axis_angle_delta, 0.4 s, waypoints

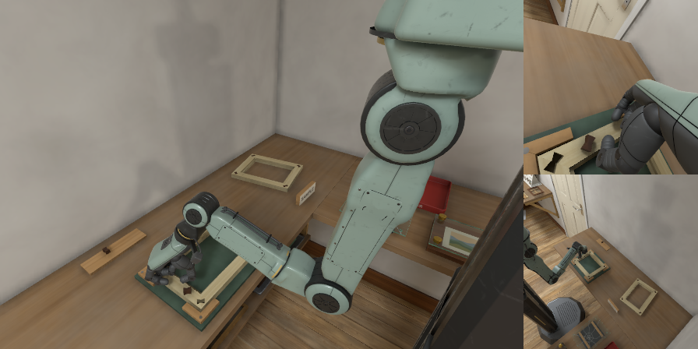R 484 213 45, -8 -9 -99, 68 72 -12, 17, tips 22 31 129, 23 81 130, 8 52 89, -13 48 80. Base. Camera -26 414 720, 57 -62 -54, -73 -68 1

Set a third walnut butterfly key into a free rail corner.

position: -1.9 -0.9 1.0; rotation: 0.12 -0.13 -0.98 29.2; gripper: 1.8; thumb: 0.0 0.0 0.0; index: 0.0 0.1 0.0; middle: 0.0 0.0 0.0; ring: 0.0 0.0 0.0
base: 0.0 0.0 0.0
